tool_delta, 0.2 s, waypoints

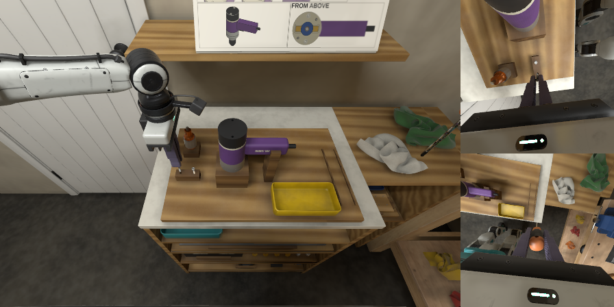R 374 171 257, 0 100 0, 100 0 0, 33. L -145 458 335, 0 100 0, 0 0 -100, 8. Base. Head 0 52. Camera 562, 0 79 62, 100 0 0

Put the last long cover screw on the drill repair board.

R500500500500500500468 L500500502500500500492 B500500500 E500499
